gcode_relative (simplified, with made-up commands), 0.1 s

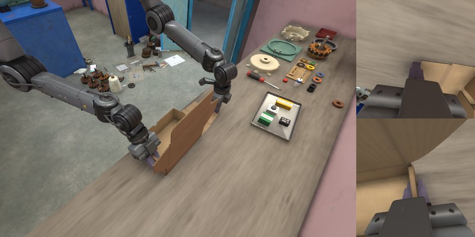R 591 -107 807, 55 1 -83, 7 -100 4, 15. L 581 280 792, 1 1 -100, 6 -100 -1, 0. Base. Camera 827 -271 1409, -42 48 -77, 74 68 2

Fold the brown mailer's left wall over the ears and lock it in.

T1 G91 G1 X0.0 Y0.0 Z0.0 A0.0 B0.0 C0.0 S11.0
T2 G91 G1 X0.0 Y-0.4 Z3.0 A-0.5 B0.1 C0.1 S2.3
